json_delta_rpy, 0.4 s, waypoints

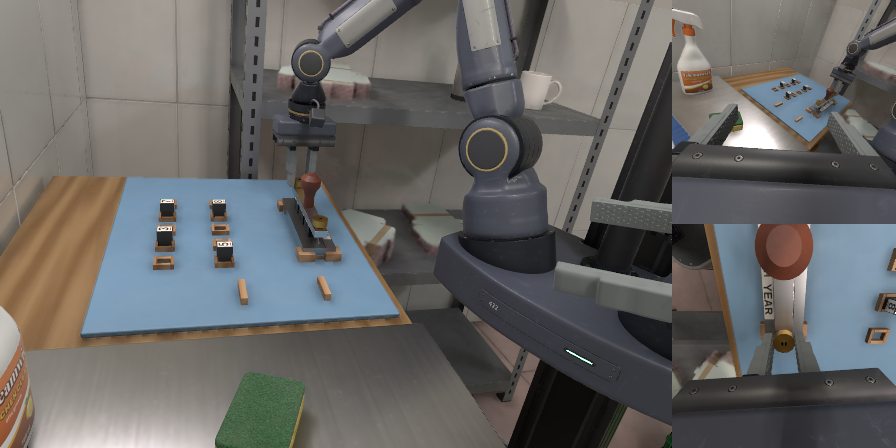R 248 -496 78, 0 0 -100, 94 -34 0, 24. L 419 97 262, 22 -96 -18, -96 -25 15, 110. Base. Camera 813 219 416, -62 -66 -42, -76 64 12

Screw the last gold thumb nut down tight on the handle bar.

{"right": {"position": {"x": -0.2, "y": 0.3, "z": -0.8}, "rotation": {"roll": 0.0, "pitch": 0.1, "yaw": -49.9}, "grip": 0.18}, "left": {"position": {"x": 0.0, "y": -0.1, "z": 0.0}}, "base": {"forward": -0.1, "left": 0.1, "turn_left": 0.0}}
